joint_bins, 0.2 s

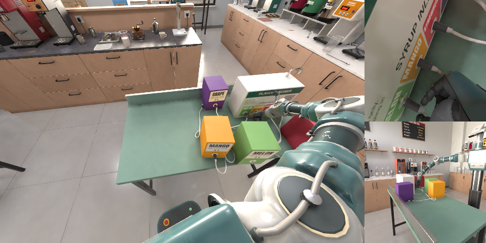R joints 75 80 -128 52 -27 35 -120, 420 -653 51, 58 53 -62, -14 -68 -72, 7, tips 13 32 124, 16 62 125, 7 45 63, -10 43 56, -22 42 51. Torso joints 836. Base. Camera 120 -37 690, 56 -24 -80, -40 -92 0

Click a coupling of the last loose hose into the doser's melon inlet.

128 128 128 128 128 128 128 24 129 129 128 128 128 128 128 127 130 128 128 130 128 127 130 128 128 128 128
